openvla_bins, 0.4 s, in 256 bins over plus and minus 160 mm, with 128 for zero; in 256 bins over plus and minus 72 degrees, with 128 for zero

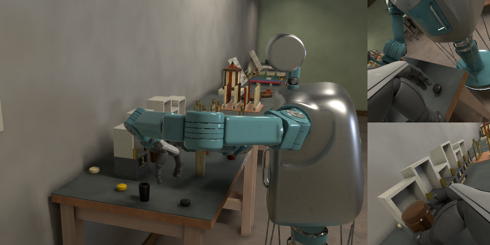R -102 97 1525, -94 35 8, -1 -24 97, 44, tips 15 13 124, 21 72 125, 4 72 125. L -48 174 1238, -1 97 25, -70 17 -70, 61, tips 15 -8 124, 21 -85 125, 4 -84 125. Base. Camera 612, 1 -97 -25

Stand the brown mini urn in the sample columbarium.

116 113 158 127 153 135 77 128 128 128 128 128 128 128 128 128 128 127 121 128 102 121 163 128 128 128 128 128 128 128 128 128 128 128 128
